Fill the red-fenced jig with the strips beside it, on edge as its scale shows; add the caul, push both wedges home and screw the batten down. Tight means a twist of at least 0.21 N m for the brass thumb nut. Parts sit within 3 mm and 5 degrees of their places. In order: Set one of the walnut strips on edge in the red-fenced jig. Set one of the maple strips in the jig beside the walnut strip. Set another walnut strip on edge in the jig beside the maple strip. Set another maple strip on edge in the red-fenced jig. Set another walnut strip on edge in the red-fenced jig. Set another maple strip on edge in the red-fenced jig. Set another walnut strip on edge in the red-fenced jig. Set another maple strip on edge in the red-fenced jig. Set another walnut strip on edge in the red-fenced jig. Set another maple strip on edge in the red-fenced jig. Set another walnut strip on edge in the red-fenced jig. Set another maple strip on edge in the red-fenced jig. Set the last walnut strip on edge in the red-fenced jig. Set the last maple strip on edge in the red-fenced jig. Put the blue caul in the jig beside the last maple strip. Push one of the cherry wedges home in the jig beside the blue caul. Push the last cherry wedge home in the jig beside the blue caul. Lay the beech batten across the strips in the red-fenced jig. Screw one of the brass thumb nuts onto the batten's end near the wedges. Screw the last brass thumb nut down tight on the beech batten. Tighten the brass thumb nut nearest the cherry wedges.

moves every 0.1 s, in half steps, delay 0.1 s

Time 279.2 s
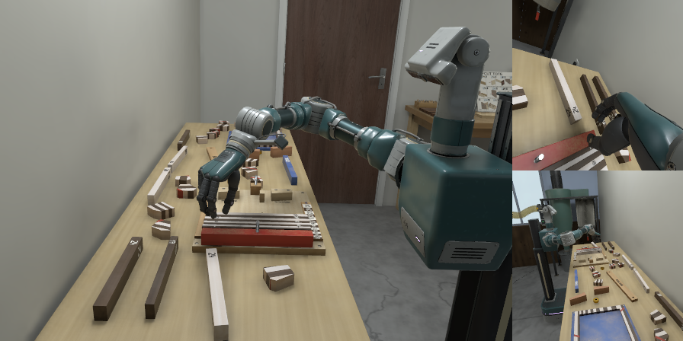C519 R477600468490599490426486435030t515524624i524569626m506570625r490540566l479539559e542560559

R442502429507556492500
R442502429508556490500
R441502431508556490500e435464387
R442506434505554491500e443472381
R449524438503550491500e451492388
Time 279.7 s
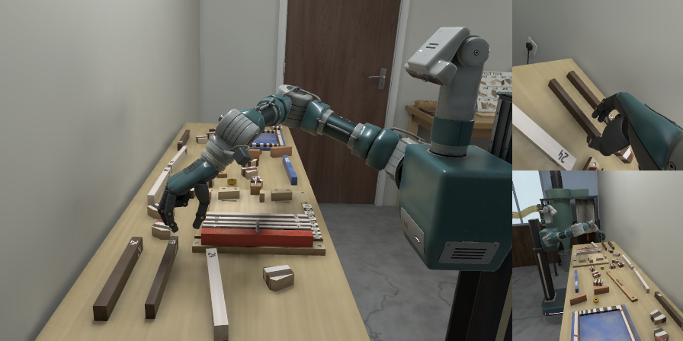C519 R461600450496600499402496480030t515524624i524569626m506570626r490540566l479539559e523550530

R457544447503542492500
R475554468501526496500
R492550487501512498500
R501530498
R503512499
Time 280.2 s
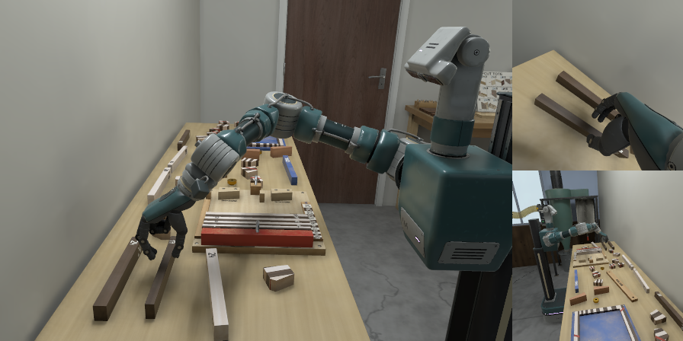C519 R454611443500600501400500502030t515524624i524569626m506570626r490540566l479539559e517554516

R503504499
hold
hold
hold
R500512500499500502500t500505500i500494500m500495500
R500526500
